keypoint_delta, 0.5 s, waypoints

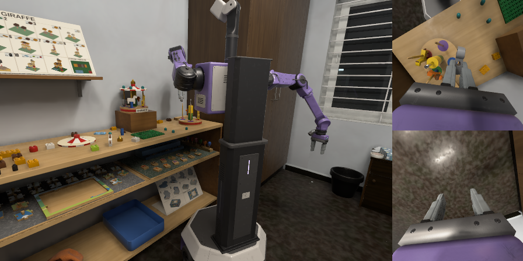R 868 469 1356, 0 100 0, -48 0 88, 60. L -108 134 1550, 5 95 -30, -99 0 -17, 15. Base. Camera 1120, 1 24 97, 100 -3 0

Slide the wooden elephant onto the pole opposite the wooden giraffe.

R500500500 L512521534507501505478501495 B500500500
